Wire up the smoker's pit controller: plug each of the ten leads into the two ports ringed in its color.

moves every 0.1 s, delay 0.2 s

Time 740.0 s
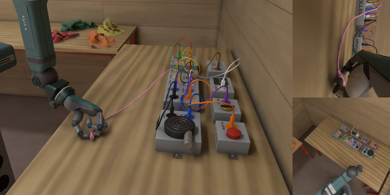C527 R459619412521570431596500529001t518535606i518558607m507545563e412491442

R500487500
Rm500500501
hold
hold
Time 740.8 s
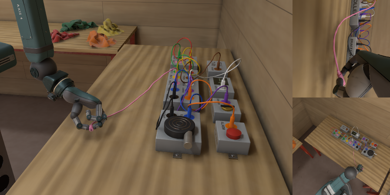C527 R459612412521570431596500529001t518535606i518558607m506545564e408486444

R504477507501499499500
R506464511501498499500
R509455515502498499500
R514450524504497498500
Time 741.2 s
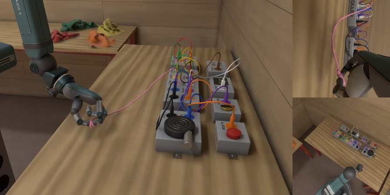C527 R460608413522570432596499529001t518535606i518558607m506545564e405482446

R519451534506496497500
R525465545508495496500
R531481553510494495500t501504499i501496498
R534492558511493496500t501505498i501495497
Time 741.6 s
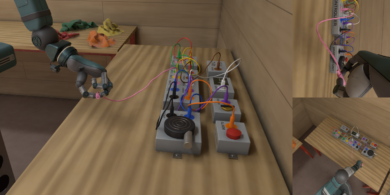C527 R465588423527573437594495534001t518535606i518558607m506545564e391468457

R535496561511493496500t501506497i501494497m500500499
R535498562511493496500t501507497i501493497
R535498561511494497500t501508496i502492496
R535498562512495497500
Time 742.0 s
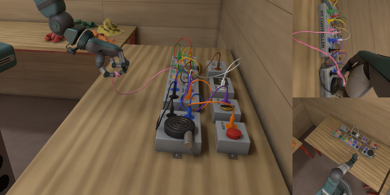C527 R479582446536579451590484540001t518535606i518558607m506545563e391467466

R535498562513496497500
R535497562516498498500
R536496560519501498500
R535495557524505498500
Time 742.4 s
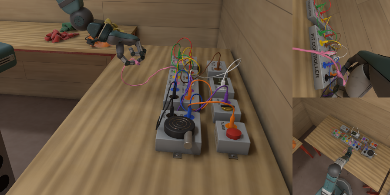C527 R493581472542585467586473543001t518536606i520557608m507545563e397470473

R534494553528508499500
R533493550531510500500
R533493547531510500500
R533494546531510501500
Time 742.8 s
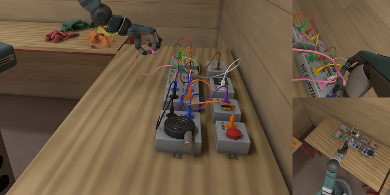C527 R508579496542590494588461527001t518536606i520557608m507545563e404475480

R533495545531510502500
R532496543531510502500
R531497541531510502500
R532497541531509503500
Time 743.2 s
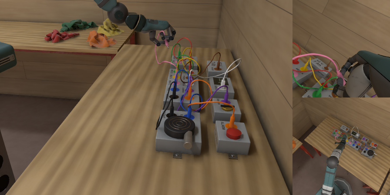C527 R521576516541587528591458495001t518536606i520557608m507545563e411483486

R532500540530509504500
R530512538530508504500
R528525534528508504500
R521537525521506503500
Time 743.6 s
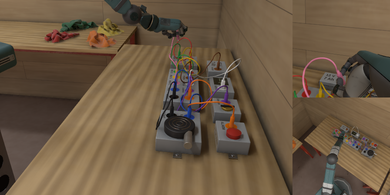C527 R535574535543570557590472467001t518536606i520557608m507545563e419494492

R513543514513504502500
R507538507508502501500
R505528504505501500500t501507497i500494496
R503515502503501500500t501504499i499496498
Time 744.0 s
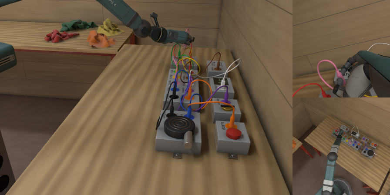C527 R543586547545553572588490453001t518536606i520557608m507545563e427512498

Rt500504499
Ri501497499
Rt500504498m500500501
hold
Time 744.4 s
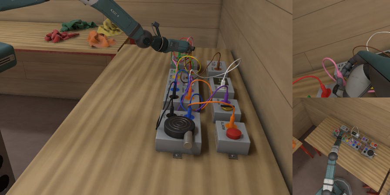C527 R545594548546549574587493451001t518535606i518557607m507545563e429519499

hold
R494501503501500498500
R489503506503499497500
R485506509505499496500
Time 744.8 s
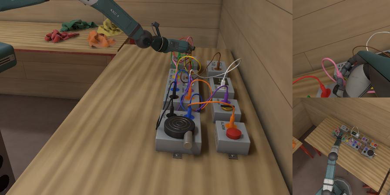C527 R545594548546549574587493451001t518535606i519558608m506545563e429519499

R483509510505499496500
R488513507503499497500
R495514504
R499512502501500500500
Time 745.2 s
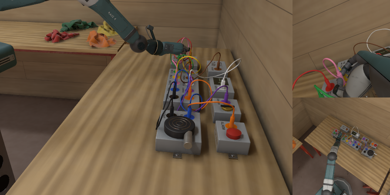C527 R539596551547542577587491452001t518535606i519558608m506545564e428519501

R500508501
R500505500
R500505500
R500505500
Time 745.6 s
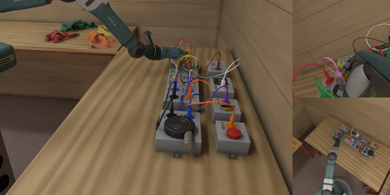C527 R538600552547541578587491452001t518535606i519558608m506545564e429523502

R500505500
hold
Rt500505498i500495498
Rt500504498i500496498m500500499
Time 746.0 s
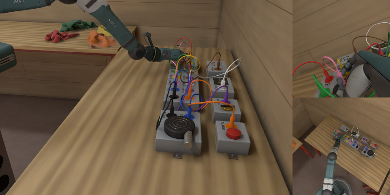C527 R538602552547540578587491452001t518536606i519558608m506545564e429524502

hold
Rt500505498m500499500
R500502500t500506497i501494497
R500504500
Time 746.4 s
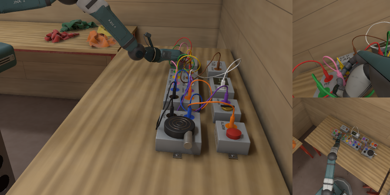C527 R538603552547541578587491452001t518535606i518558608m507545563e429525502

R499505501t500507497i501493497m500501500
R499506501t500509496i501492496
R499506500t501510495i502491495
R499506500t501512494i502489494
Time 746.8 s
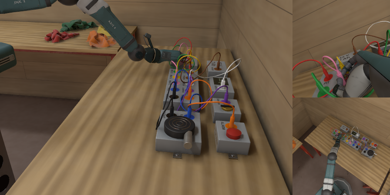C527 R538604552547540578587491452001t518536606i518557608m506545563e429525502

R500506501t501513493i503488493
R500506502t501514492i503487492
R499505501t500514492m500500499
R498503500
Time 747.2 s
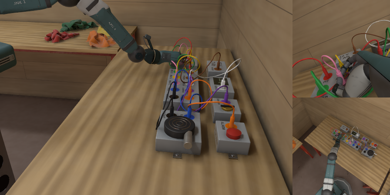C527 R538605552547541578587491452000t520536606i523557608m506545563e429527502

R498505499
R499505499
hold
hold
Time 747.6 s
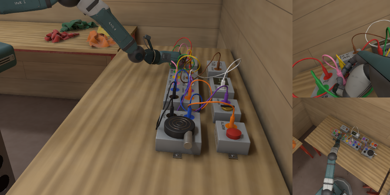C527 R538605552547540578587490452000t520537606i518558608m507545562e429527502

R499503500
R499501500
Rt499508495i502491494m500499503
R500501500t498499500i500500498m500499506
Rt498493502i499506500m500498508
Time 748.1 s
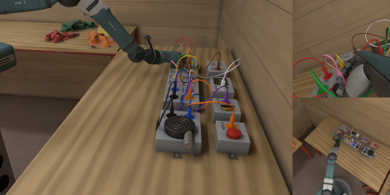C527 R538605552547540578587491452000t520537606i518558608m507545562e429527502

Rt498492502i499507500m500500506
R500500500t499492502i499507501m500500502
Rt499497499i499505500m500500502
Rt500499499m500500504
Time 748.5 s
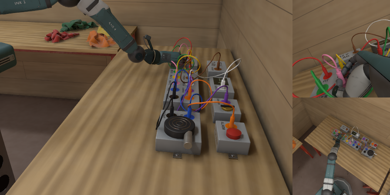C527 R538605552547541578587491452006t518532607i518563607m507543570e429527502

hold
R500497500t500499499
R500495500i500499500
R500496500t499500500
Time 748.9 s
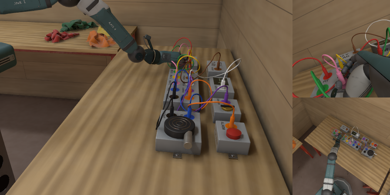C527 R538605552547541578587491452012t518528607i517567608m507544574e429527502

Rt500501500i500498500
hold
Ri500498500
hold
R500497500499500502500
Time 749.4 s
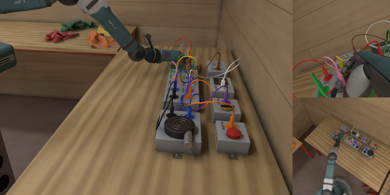C527 R538604552547541578587491452011t517529606i517566608m507544574e429525502

R500494500499500504500
R501491499499500505500
R501490499499501506500
R501491499499501506500
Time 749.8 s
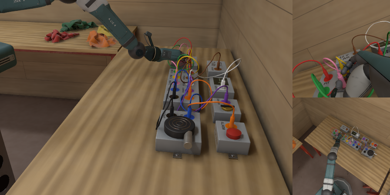C527 R538602552546543578587494452010t518529606i518565608m507544574e429524502

R501492500500500504500
R500496500500500502500i500500501
hold
hold
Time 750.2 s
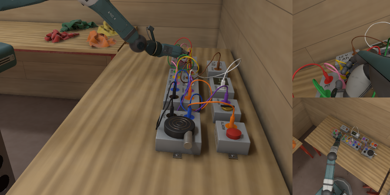C527 R538599552543547577587500451010t518529606i518565608m507544574e428519501

Rt500504501i501494500
hold
Rt500504500i501494499
Rt500503500i501494500
Ri501494500
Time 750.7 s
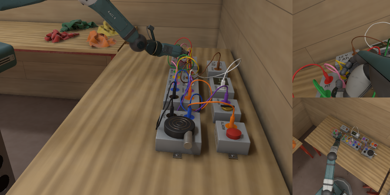C527 R538599552543547577587500451005t518532607i518561609m507544574e428519501

Rt500502500i500495500
Rt500503500i500495499
Rt500503500i501495499
Rt500499499i500499499
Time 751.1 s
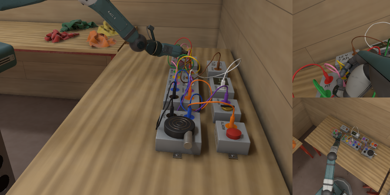C527 R538599552543547577587500451000t518535607i519554608m507544574e428519501

Rt500506497i501493496m500500498
Rt501512493i502489492m500500497
Rt502516491i503485490m500500497
Rt502514492i503487491m500500497
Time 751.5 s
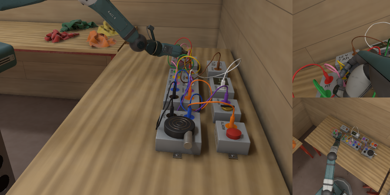C527 R538599552543547577587500451000t518535607i519552608m507544574e428519501

R501501501t501509495i502491494m500500497
R501503501t500507496i501493495m500500497
R500504501t501508496i502492495m500500497
R499506500t501510495i502491494m500500497
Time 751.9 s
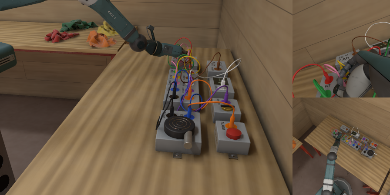C527 R538599552543547577587500451000t518536607i519552608m507544570e428519501

R499507500t501511494i502490493m500500497
R500507499t501512494i503488493m500500497
R500507500t501514493i502487492m500500497
R499506501t501515492i503486491m500501498
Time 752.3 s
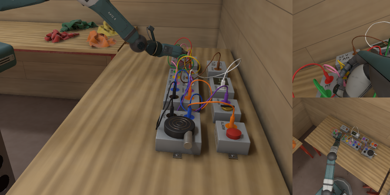C527 R538600552543546577587499451000t518536606i519552608m507544566e428520502

R498507501m500501498
R497508500
R497509500
R498510500
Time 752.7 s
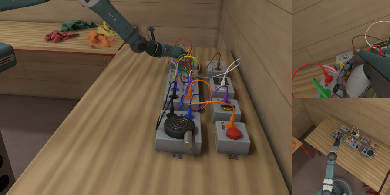C527 R538600552544546577587499451000t518536606i519551608m507545563e428520502

hold
hold
R499506500
R500502500
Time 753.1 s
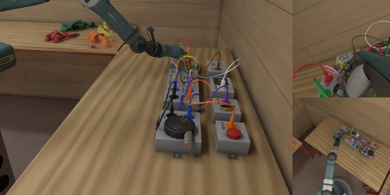C527 R538600552544546577587499451000t518536606i519551608m507545562e428521502

Rt501509495i502493494m500500502
Rt500500499i500504498m499499507
Rt500493501i499513500
Rt499491501i498513500m500499508
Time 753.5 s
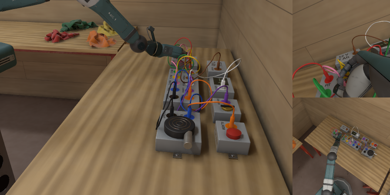C527 R538600552543547577587500451000t518537606i519552608m507545564e428520502

R500500500i498510501
Rt499497500i499504500m500499504
Ri500501500m500500502
hold
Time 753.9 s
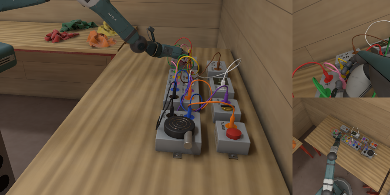C527 R538601552543547577587500451011t517529606i517565608m507543573e428520502

Ri500499500
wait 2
R497497496t499490501i499510500
R495492491500501500500
R493484486500502500500
R489480483t500497499
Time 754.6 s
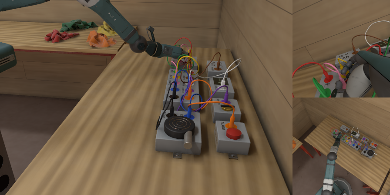C527 R538600552543547577587500451014t517526607i517567608m506543574e428519501

R479478481
R467480481500501500500
R457483480
R451485480
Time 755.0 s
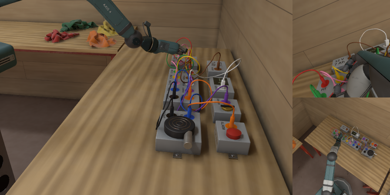C527 R533593545545547576586500449025t516519606i516575608m506543574e425508498

R451484482500500501500
R456481484500500501500
R468476489500500500500
R480472494
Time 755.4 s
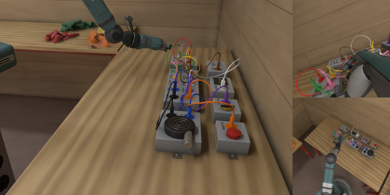C527 R514585536546547575585500448026t516518606i516575608m506543574e416491494

R491474499
R496479500
R498489501
R499496501
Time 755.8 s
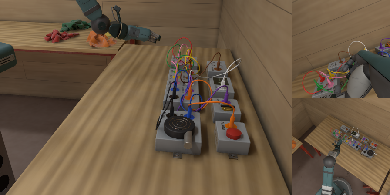C527 R504575532547547575585499448026t516518606i516575608m506543574e407480491

hold
hold
hold
hold
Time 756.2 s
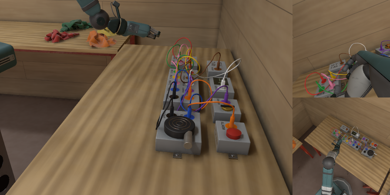C527 R503572532546547575585500448026t516518606i516575608m506543574e405478491

hold
hold
hold
hold
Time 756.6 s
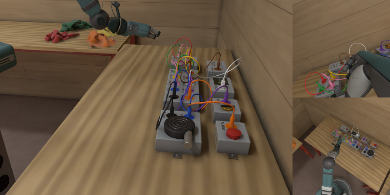C527 R503572532546547575585500448026t516518606i516575608m506543574e405478491

hold
hold
hold
hold
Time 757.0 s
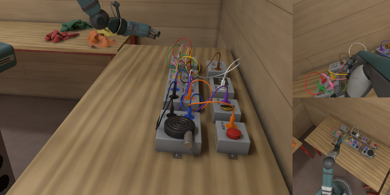C527 R503572532546547575585500448026t516518606i516575608m506543574e405478491

done
